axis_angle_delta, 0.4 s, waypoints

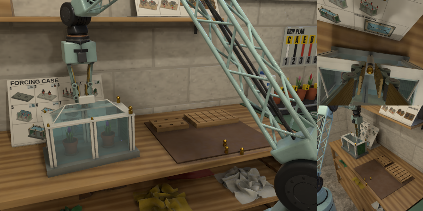R 867 -112 212, 0 0 -100, -56 -83 0, 23. Camera 74 658 550, 47 -83 -32, -87 -49 1

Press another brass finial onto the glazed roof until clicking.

position: 0.0 0.0 0.4; gripper: 3.2
